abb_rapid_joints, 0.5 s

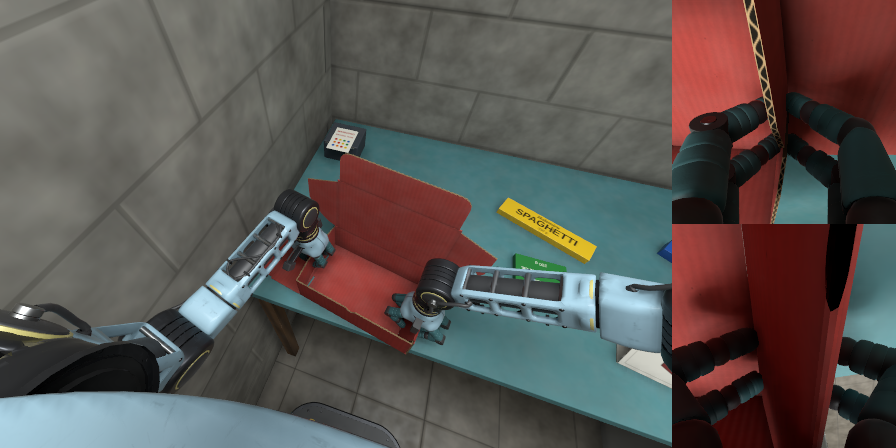R joints 72 23 -119 92 -112 56 2, 388 -82 815, 0 0 -100, -22 -97 0, 26, tips 19 -23 111, 19 19 109, -19 19 109, -19 -22 111. L joints 12 12 -17 90 17 -89 -85, 475 186 844, 13 -8 -99, 22 97 -5, 0, tips 19 6 130, 19 -6 130, -19 -7 129, -19 6 128. Torso joints 820. Base. Head 17 54. Camera 123 23 1511, 56 18 -81, 30 -95 0
T_ROB_R: MoveAbsJ [71.6,23.1,-118.6,91.5,-111.8,56.4,2.5], vmax, fine, tool0;
T_ROB_R: g_MoveTo 25.8;
T_ROB_R: Set_thumb [18.6,-23.1,111.0];
T_ROB_R: Set_index [18.6,18.9,109.2];
T_ROB_R: Set_middle [-18.6,19.1,109.2];
T_ROB_R: Set_ring [-18.6,-22.3,110.7];
T_ROB_L: MoveAbsJ [11.7,12.3,-17.4,89.9,17.4,-88.8,-85.0], vmax, fine, tool0;
T_ROB_L: g_MoveTo 0.0;
T_ROB_L: Set_thumb [18.5,6.4,129.9];
T_ROB_L: Set_index [18.6,-6.2,129.6];
T_ROB_L: Set_middle [-18.6,-7.0,128.7];
T_ROB_L: Set_ring [-18.6,5.8,128.1];
Set_torso [820.4];
Set_base [0.0,0.0,0.0];
Set_head [17.4,53.6];

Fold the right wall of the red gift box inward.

T_ROB_R: MoveAbsJ [71.6,23.1,-118.6,91.5,-111.8,56.3,2.4], vmax, fine, tool0;
T_ROB_R: g_MoveTo 2.7;
T_ROB_R: Set_thumb [18.6,-13.1,106.0];
T_ROB_R: Set_index [18.6,6.7,100.4];
T_ROB_R: Set_middle [-18.6,6.8,100.6];
T_ROB_R: Set_ring [-18.6,-9.3,103.7];
T_ROB_L: MoveAbsJ [11.6,12.3,-17.4,89.6,17.3,-88.4,-85.1], vmax, fine, tool0;
T_ROB_L: Set_thumb [18.4,-15.3,117.2];
T_ROB_L: Set_index [19.6,24.0,109.4];
T_ROB_L: Set_middle [-17.6,21.0,109.8];
T_ROB_L: Set_ring [-17.6,-21.3,110.0];
Set_base [-0.2,0.0,0.0];
